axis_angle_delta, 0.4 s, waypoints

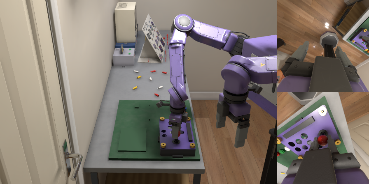R 426 -158 107, 0 -1 -100, 64 77 0, 32. L 439 242 392, 0 0 -100, 0 -100 0, 94. Base. Camera 939 897 982, -27 -83 -49, -95 32 -2

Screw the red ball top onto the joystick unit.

right position: -0.2 -0.1 -0.2; rotation: 0.00 -0.01 -1.00 66.1; gripper: 0.0
left position: 0.1 0.0 0.0
base: 0.0 0.0 0.0
